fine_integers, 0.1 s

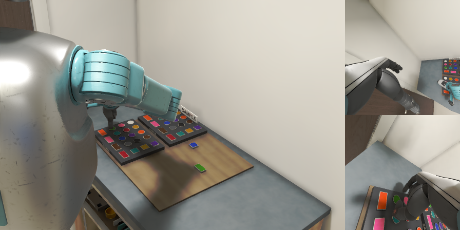R 551 -109 44, 2 -6 -100, 98 18 1, 17, tips 17 24 107, 17 69 108, 7 44 73. L 473 -8 598, 0 0 -100, -100 0 0, 96, tips 15 12 123, 21 -106 124, 4 -106 125. Base. Camera -668 -440 830, 86 7 -51, 10 -99 3
55064,-10864,4389,19756,23766,-516,1727,1720,2425,10684,1726,6920,10806,661,4385,7331,47269,-830,59837,22209,-22208,-3,9600,1521,1198,12310,2116,-10568,12423,409,-10622,12529,0,0,0

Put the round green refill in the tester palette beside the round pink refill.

55051,-10873,4379,19754,23766,-521,1709,1709,2465,10687,1740,6926,10799,662,4398,7355,47262,-829,59842,22210,-22209,-2,9600,1521,1198,12310,2116,-10568,12423,409,-10622,12529,-1,1,0
